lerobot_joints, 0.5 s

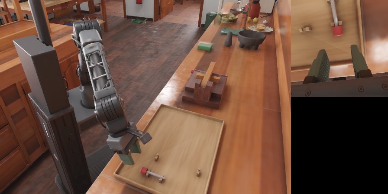R joints 111 28 89 18 50 -54, -96 -519 78, 13 -30 -94, -92 -39 0, 42. Torso joints 476. Base. Camera -381 -911 643, 55 61 -57, 74 -67 -1
{"j1.pos": 111.3, "j2.pos": 28.5, "j3.pos": 88.9, "j4.pos": 17.6, "j5.pos": 50.1, "j6.pos": -54.3, "grip.pos": 44, "t1.pos": 475.7, "forward.pos": 0.0, "left.pos": 0.0, "turn_left.pos": 0.0}

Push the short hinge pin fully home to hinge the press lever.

{"j1.pos": 109.2, "j2.pos": 35.0, "j3.pos": 85.3, "j4.pos": 17.2, "j5.pos": 46.9, "j6.pos": -52.8, "grip.pos": 44, "t1.pos": 475.7, "forward.pos": -0.1, "left.pos": 0.0, "turn_left.pos": 0.0}
